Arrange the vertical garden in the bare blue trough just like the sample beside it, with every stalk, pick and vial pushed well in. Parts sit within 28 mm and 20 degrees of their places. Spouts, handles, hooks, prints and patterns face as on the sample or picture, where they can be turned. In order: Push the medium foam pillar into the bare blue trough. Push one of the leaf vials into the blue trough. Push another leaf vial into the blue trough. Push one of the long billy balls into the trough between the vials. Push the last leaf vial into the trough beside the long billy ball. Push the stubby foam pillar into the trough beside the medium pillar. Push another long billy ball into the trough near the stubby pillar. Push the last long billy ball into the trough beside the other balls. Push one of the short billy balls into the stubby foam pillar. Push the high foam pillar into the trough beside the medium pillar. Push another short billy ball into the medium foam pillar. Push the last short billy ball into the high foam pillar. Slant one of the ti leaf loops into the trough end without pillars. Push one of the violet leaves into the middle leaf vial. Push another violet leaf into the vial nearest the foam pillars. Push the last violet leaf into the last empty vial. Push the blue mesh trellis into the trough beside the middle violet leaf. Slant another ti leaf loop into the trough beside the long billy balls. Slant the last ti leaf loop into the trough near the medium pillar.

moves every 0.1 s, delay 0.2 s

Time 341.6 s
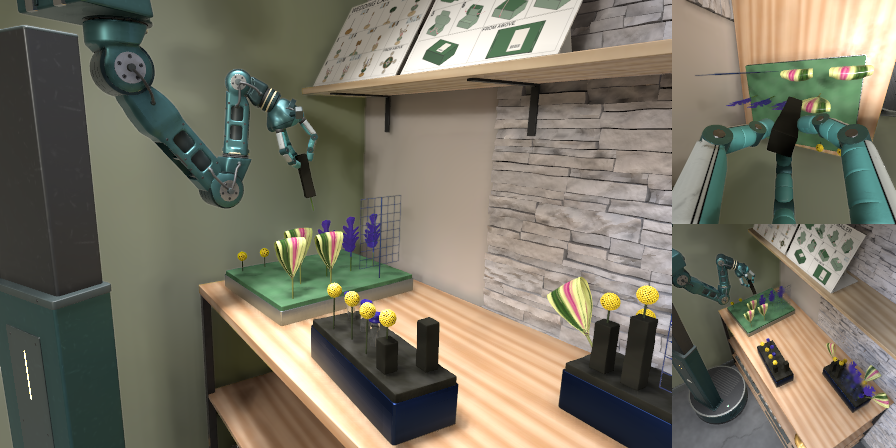C512 R481520549538592512407537504027t500480652i522513652m483510652e432538532

R515508446500515502500i485493493m512494494
R512510446500515502500i486493493m512494494
R512513450500516504500i486493493m512494494
R513516453501517507500i486493494m512494494
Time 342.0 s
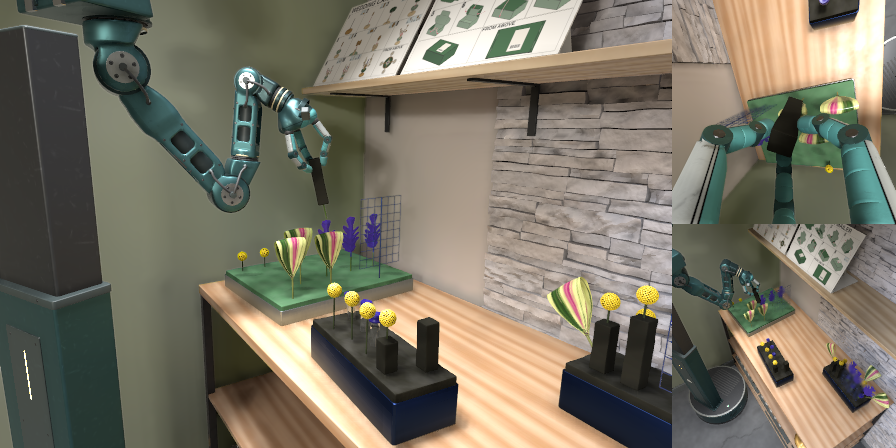C512 R489523526537593505409535524027t500480652i522513652m483510652e437540519

R513517457502517509500i485493494m512494494
R513517459502517509500i485493494m512494494
R515516460502518507500i485493494m512494494
R518514459502518505500i485493493m512494494
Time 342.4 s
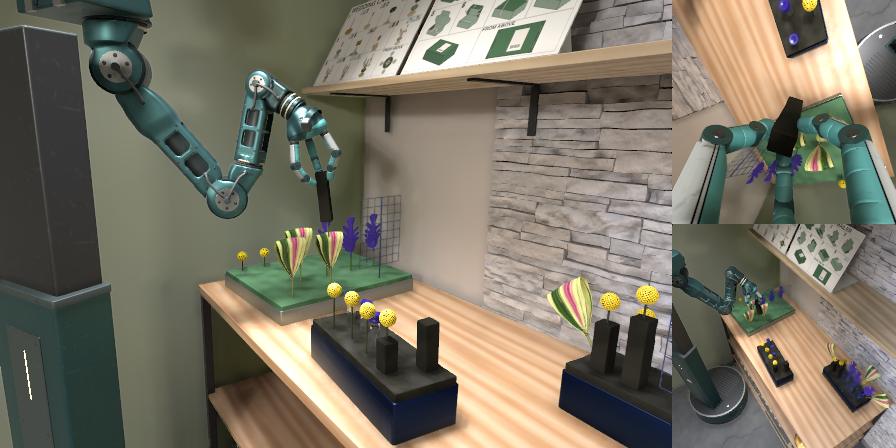C512 R494530506528596499415525546027t500480652i522513652m483510652e439540509

R522511456501518503500i485493493m512494494
R527509453500519501500i485493493m512494494
R529508452500519499500i485494494m512494495
R530508453499519499500i485494494m512494495
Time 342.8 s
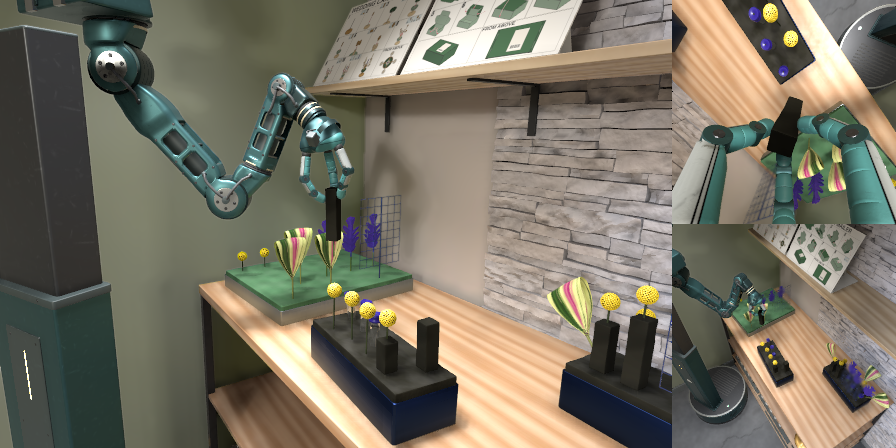C512 R502535488520598496428517567027t500480652i522513652m483510652e443537501

R530508452499519499500i485494493m512494494
R530509453499519499500i485494494m512494494
R531511453499518499500i485494494m512494494
R531513455499517499500i485494494m512495494
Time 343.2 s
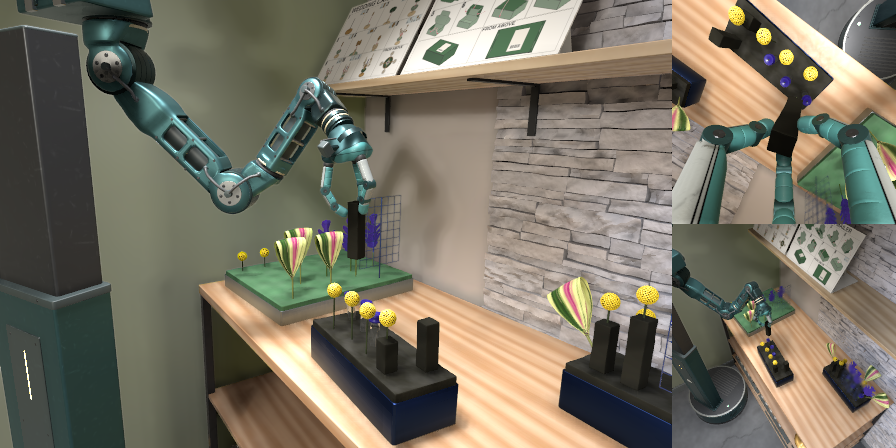C512 R515539467518598490450517585027t500480652i522513652m483510652e449531492

R531516457500515499500i485494493m512495494
R530520460500514499500i485494493m512495494
R525524467499511499500i485494493m512495494
R518526477499508499500i485494494m512495495
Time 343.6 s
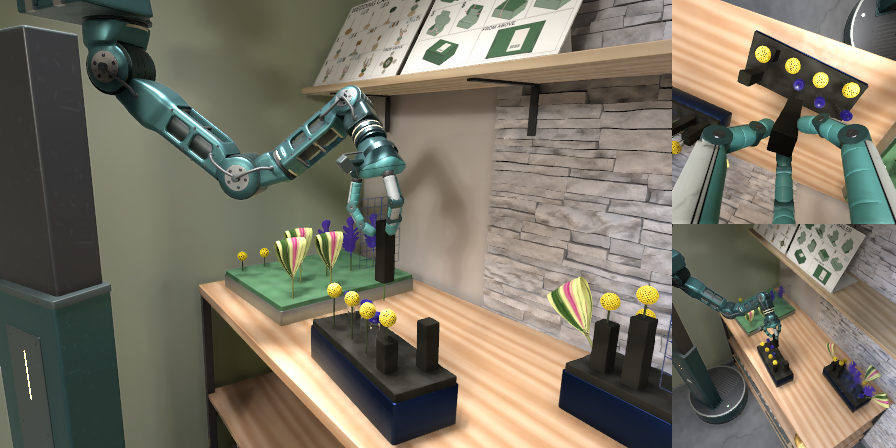C512 R527546448515598487471517594027t500480652i522513652m483510652e457520485

R511524489499504499500i485494494m512495495
R506518496i485494494m512495495
R502510500i485494493m512495494
Rt500508497i487495495m510496495
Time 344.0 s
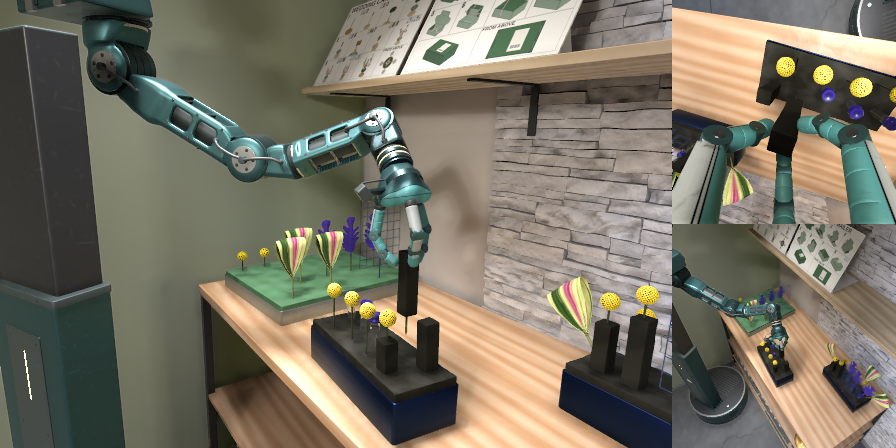C512 R534556439513598485481518596027t500480652i522513652m483510652e460515482

Rt500506498i489497496m508497497
Ri489497496m508497497
R500500500t500508497i487495495m510496496
R501505501t500509496i485495494m512495495
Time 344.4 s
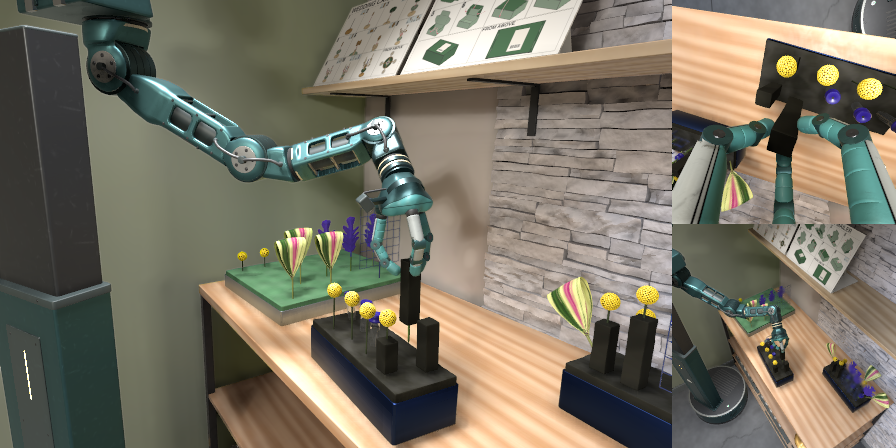C512 R534558439514598484481518596028t500480652i522513652m482510652e459515482

R500511501t500510496i485494494m513495494
R500513501i485494494m512495494
R500514500i485494494m512495495
R500514500i484494494m512495495
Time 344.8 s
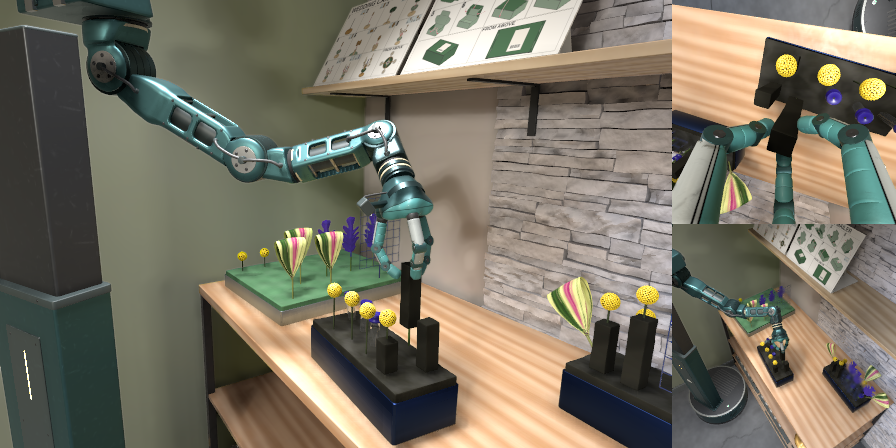C512 R534561440514598484480518596027t500480652i522513652m483510652e459516482

R499515500i484495494m512495495
R499517500i484495494m512495495
R499519501i484495494m512495495
R500518500i484495494m512495495
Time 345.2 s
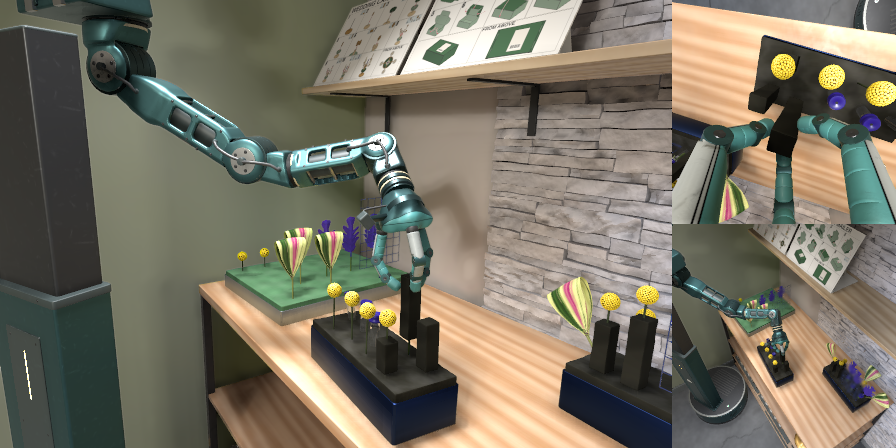C512 R534567439514598484480518596027t500480652i522513652m483510652e459516482

R500516500i484495494m512495495
R500510500i484495494m512495495
Ri484495493m512495494
Ri484495493m512495494
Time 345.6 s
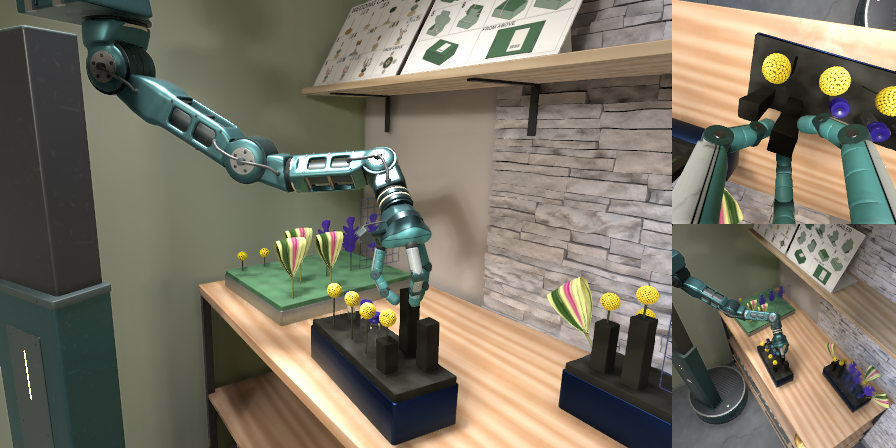C512 R534573440514598484480518596027t500480652i522513652m483510652e459516482

Ri484495494m512495495
Rt500507497i488496496m509496496
Rt500502499i496499499m503499499
R500500500t500499500i501500500m499500500
R500499500t500499500
R500497500t500498500i501501500m499501500
R500492500t500498500i501501500m498501500
R500485500t500493500i505503500m494504500
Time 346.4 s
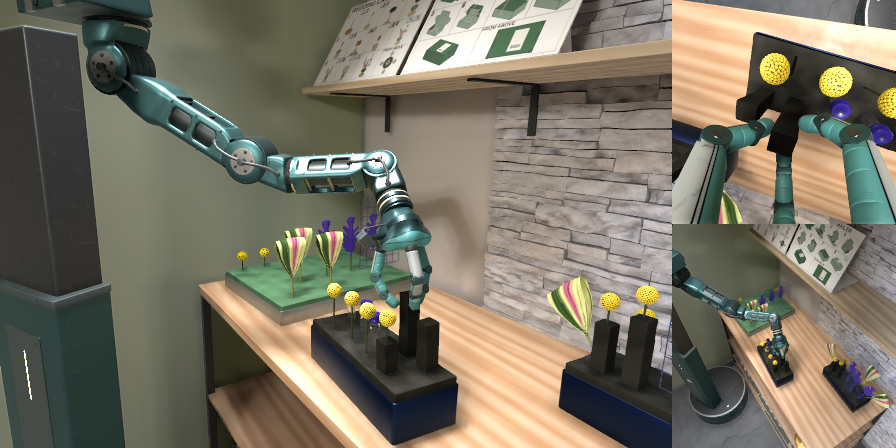C512 R534573440514598484480518596031t500478652i524514652m481511652e459516482

R499478500t500490500i509505500m491505500
R498473501i506504500
R489474508501498500500t500495500i502501500
R479477516501494500500i498499500
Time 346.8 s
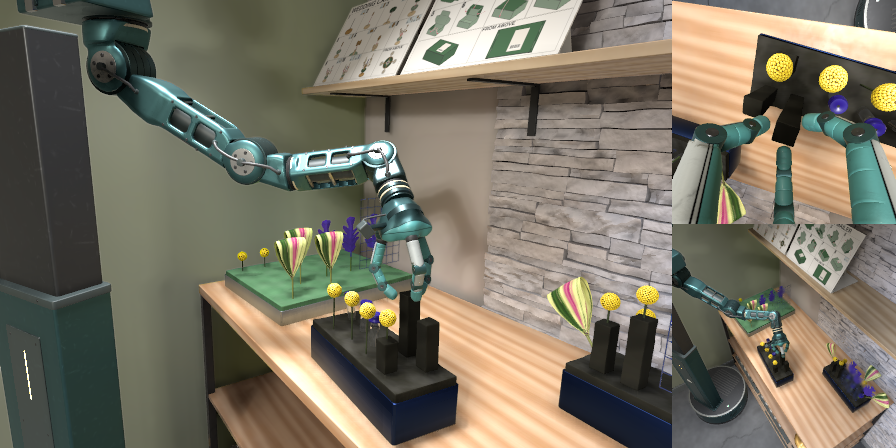C512 R534566440514598484480518596047t500470652i531518652m474515652e459517482

R468480524501491499500i497498500
R462481530502488499500
R459484535502485499500
R460486538502484499500
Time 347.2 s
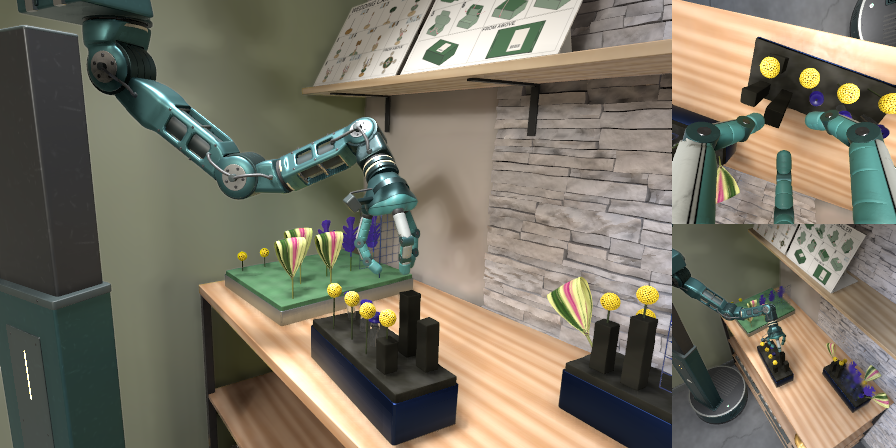C512 R525556447517598487472518594050t500467652i530517652m472516652e449530486

R462489541502483499500
R465491543503483500500
R467494545503482500500
R469496546503482499500
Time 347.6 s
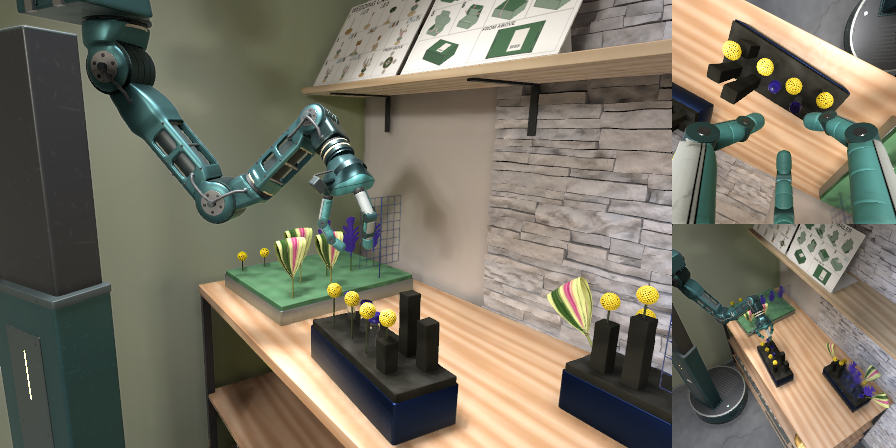C512 R508551463522597494451516586050t500467652i529517652m472516652e437541492

R470498548503483499500
R471498550503483499500
R472500550503483499500
R473501550503483499500
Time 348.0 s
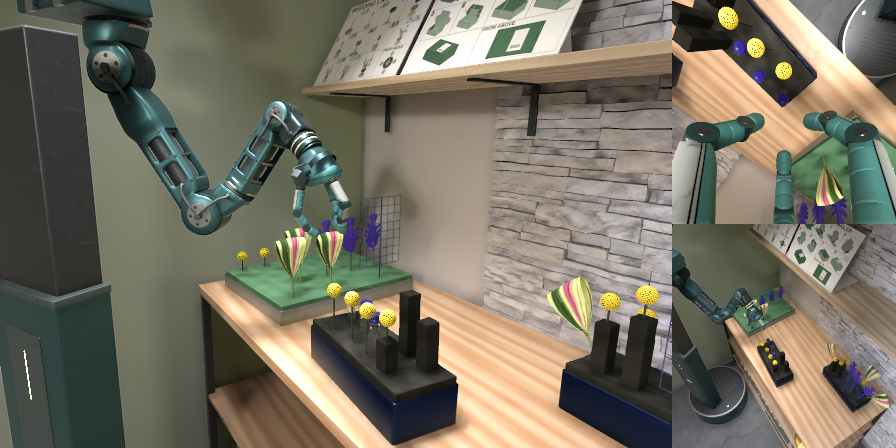C512 R496549483524597503432515572050t500467652i529517652m472516652e427548498

R474503550503484499500
R475504550503484499500
R478506551503484499500
R482507552502485499500
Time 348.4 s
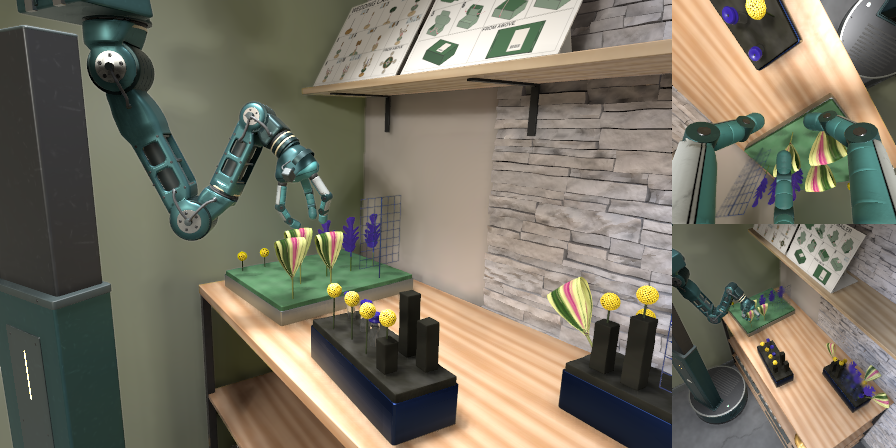C512 R484549504524596512417515554050t500467652i529517652m472516652e418552504

R483509553502485499500
R483510552503485499500
R480510551503485499500
R477509550503486499500
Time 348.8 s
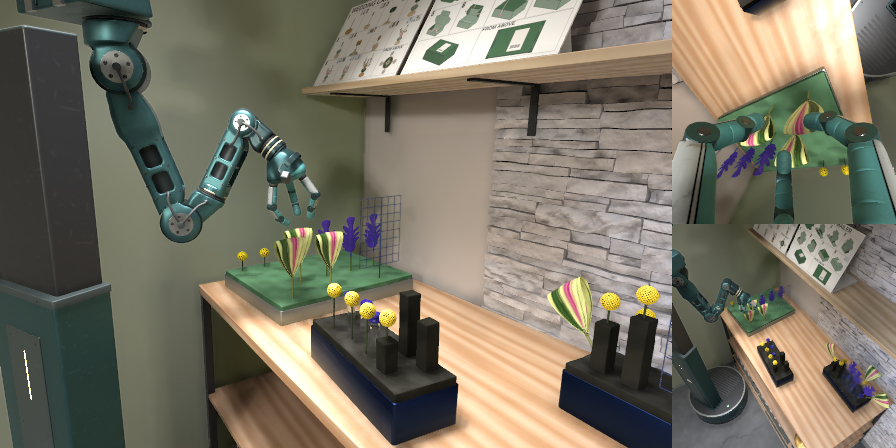C512 R476553526523595519407515535050t500467652i529517652m472516652e410554509

R473508548502486499500
R471507547502487499500
R472508546503487499500
R474510547503487499500
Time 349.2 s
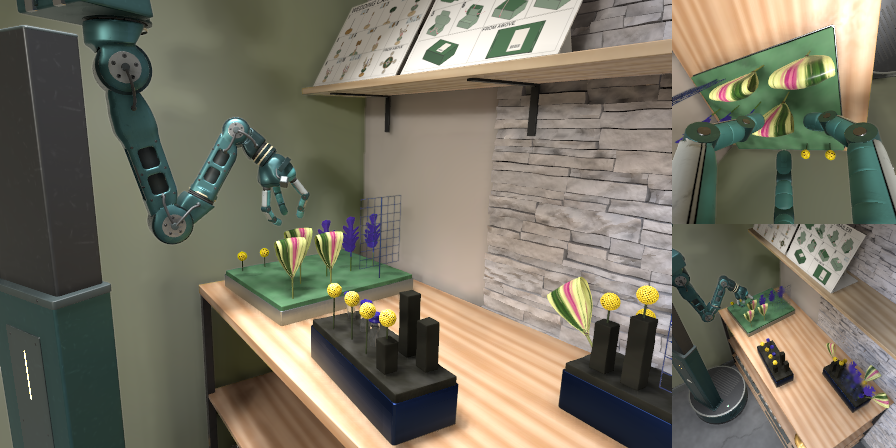C512 R466556547520595526402516515050t500467652i529517652m472516652e402555511

R478514548502487499500
R481516549502488499500
R482519549502488500500
R483522548502489500500
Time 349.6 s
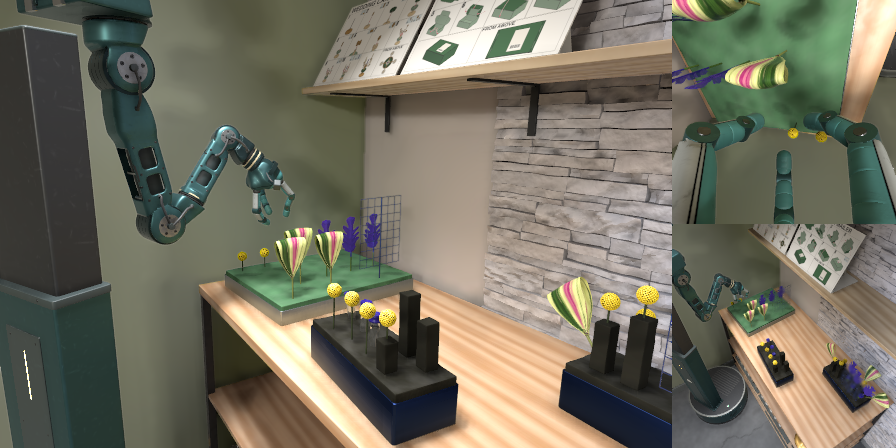C512 R456561568516594532402518497050t500467652i529517652m472516652e398556513

R484526545502490499500
R485529541503491499500
R488530531502492499500
R492528520502494500500
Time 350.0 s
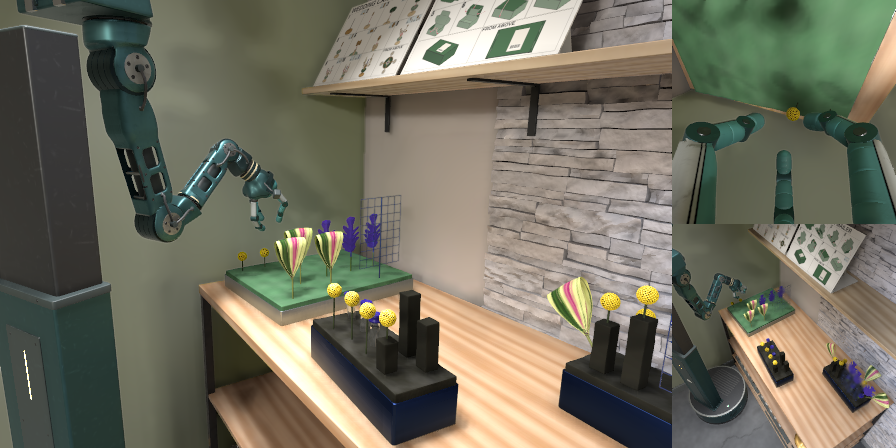C512 R448571587512593536403519483050t500467652i529517652m472516652e396556515

R496523510501497500500
R499516504
R501508501
R501503500
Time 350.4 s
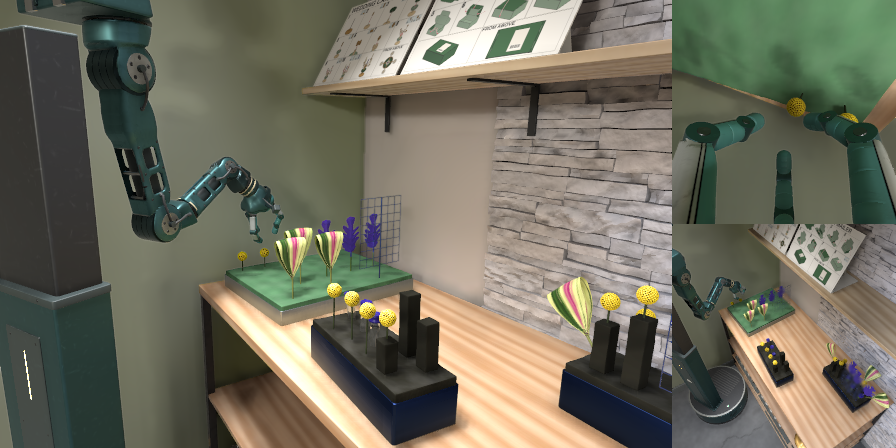C512 R445582595509592538405519476050t500467652i529517652m472516652e395556514

hold
hold
R500506499t500502500i498499500m501499500
R500513499t500504500i496498500m504498500
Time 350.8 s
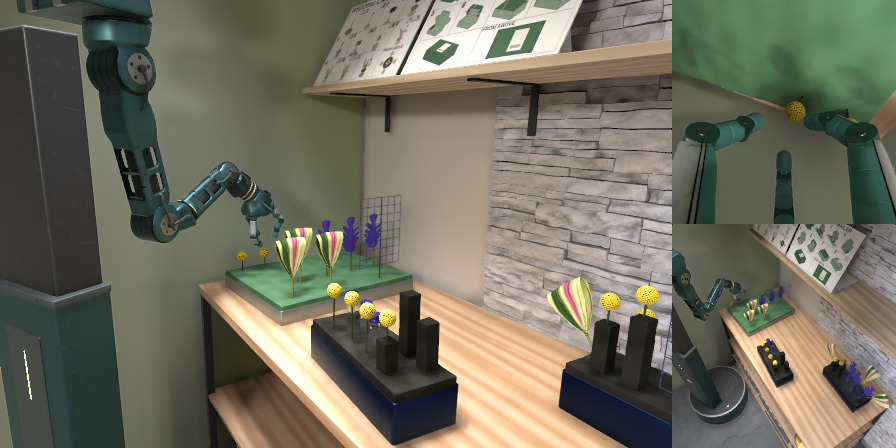C512 R445583595509592538405519476050t500467652i529517652m472516652e395556514

R501520499t500504500
R501522500i497498499m503498499
R500521500t500506498i492495497m507496497
R500517500t500501500i499499500m501499500
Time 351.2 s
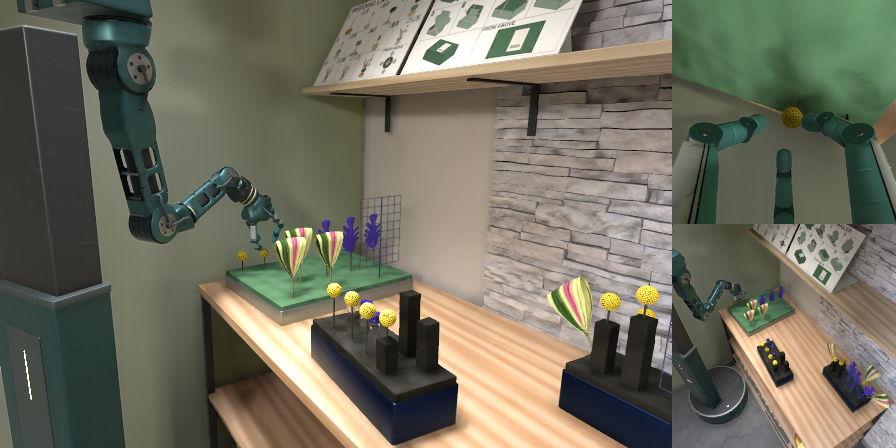C512 R445589595509592538405519476042t500471652i526515652m475515652e394556512

R500510500t500504499i495497499m505497499
Rt500498501i503502502m497502502
hold
hold
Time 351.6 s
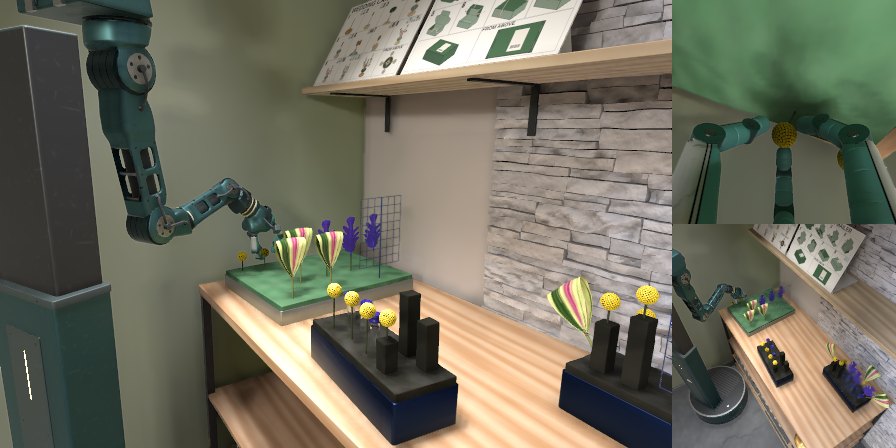C512 R445595595509592538405519476033t500474651i521512651m479512651e394556511

Rt500505500i496498500m504498500
Rt500510500m509495500
Rt500504500m504498500
Rt500504500i496498500m504498500
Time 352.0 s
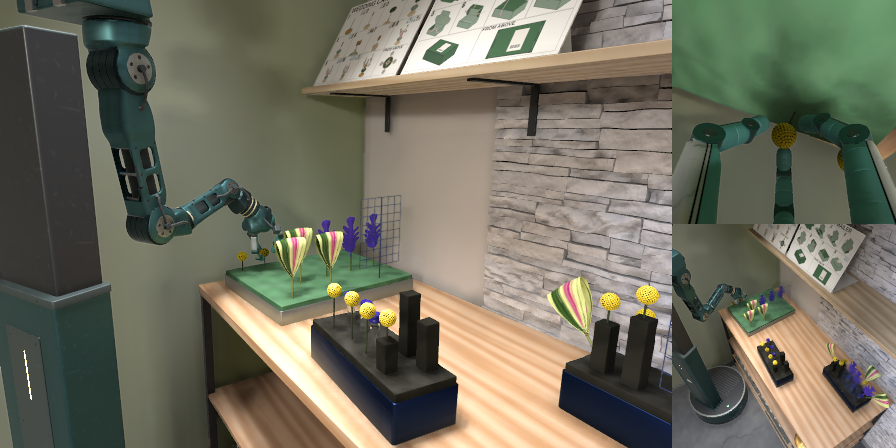C512 R445595595509592538405519476034t500475652i522513652m478513652e394556511

Rt500499500i496498500m500500499
Rt500501500i499499500m503498499
Rt500504498i495497497m507496497
Rt500507497i492495495m510494495
R500496500t500508497i491495495m511494495
R500489500t500508497i490494495m511493495
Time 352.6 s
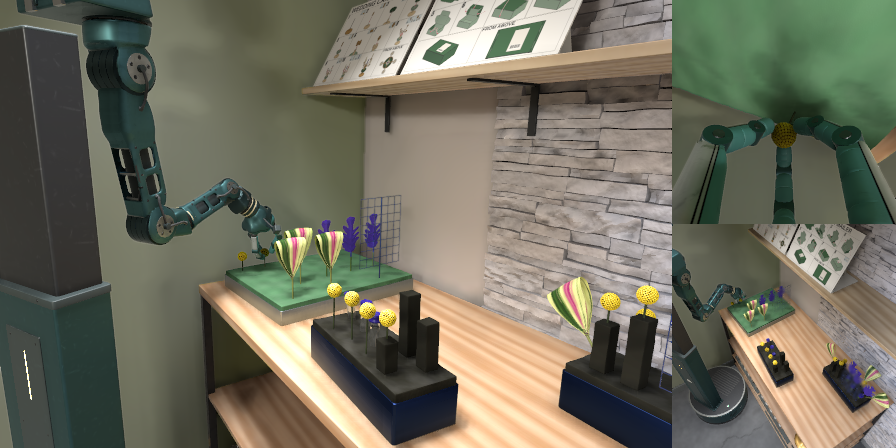C512 R445595595509592538405519476025t500480652i518510652m482511652e394556511

R500482500m512493494
R500478499
R500474499t500509496i488493494m513493493
R500469499t500510496i487492493m514492493
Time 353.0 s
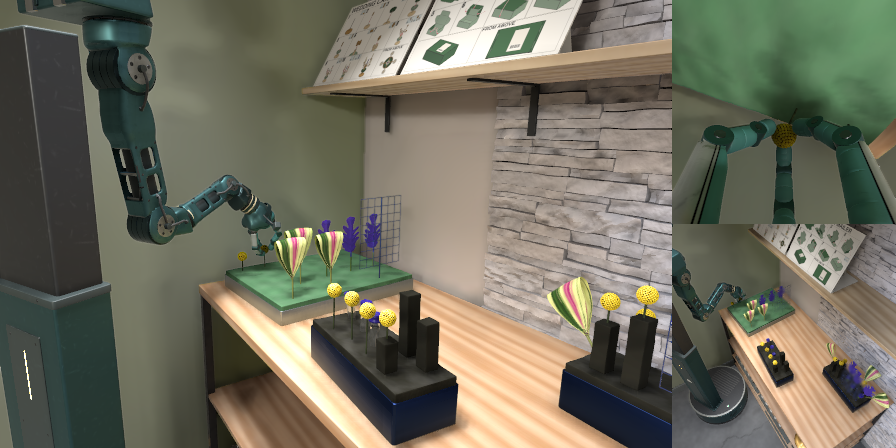C512 R445590595509592538405520476022t500481652i517510651m483510652e394556512

R502464498t500510495m515492493
R505457495500502500500t500508496i490494495m512493494
R509452490500505500500t500506497i492495496m509495495
R514450483500507500500m510494495
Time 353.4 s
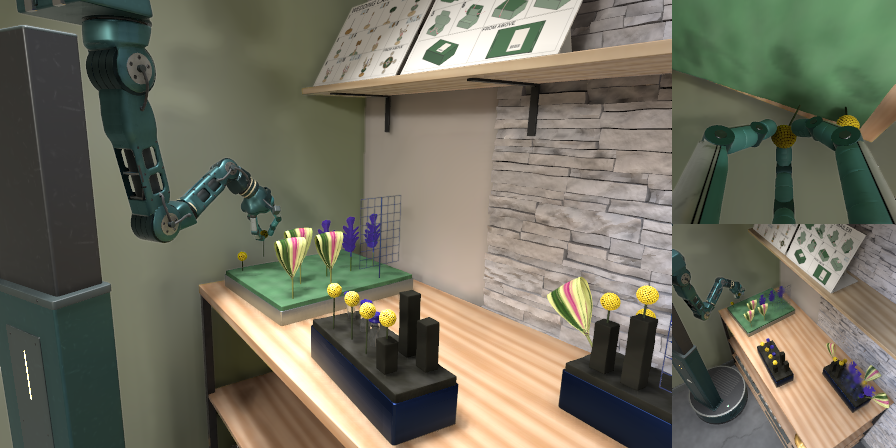C512 R446576594510592538405520477020t500482651i516509651m484509651e396555516

R518453477500508501500t500508497i490494495m512494494
R522457471499509501500t500509496i488493494m513493493
R525462466499510500500t500510496m514492493
R528468462499510500500
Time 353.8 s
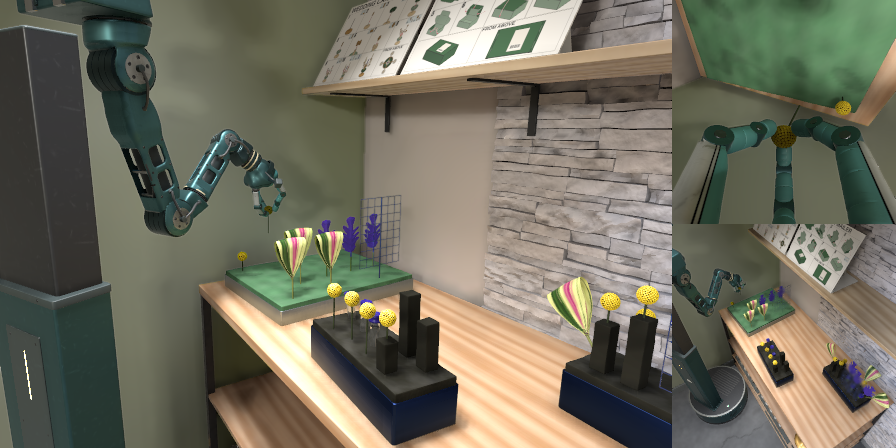C512 R452556587513592538403519487020t500482651i516509651m484509651e403553524

R530474459500510500500
R531479457500511500500
R531484455499511500500t500507496i491494495m512494494
R531486454499511500500t500505498i493496497m509495496
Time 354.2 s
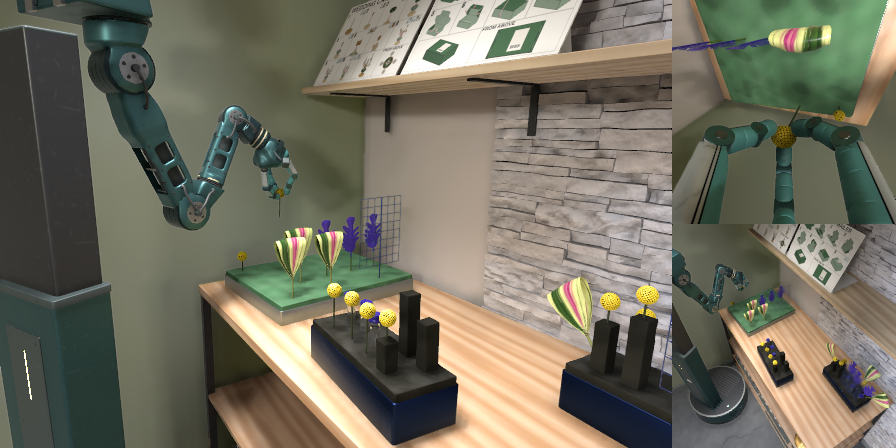C512 R464543570518592535402519501019t500482651i515509651m484509651e413550525

R530488454500511500500
R530489453500512500500
R530490452499512499500t500506497
R530492452499512500500
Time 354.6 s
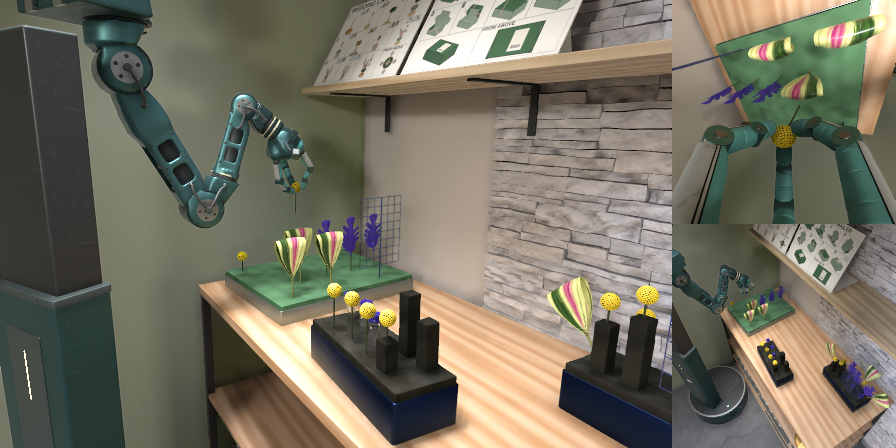C512 R477538550524592532403519517020t500482651i516509651m484509651e423547520

R529494451499513500500
R528495451500513500500
R528496450500512499500
R528497450499512499500
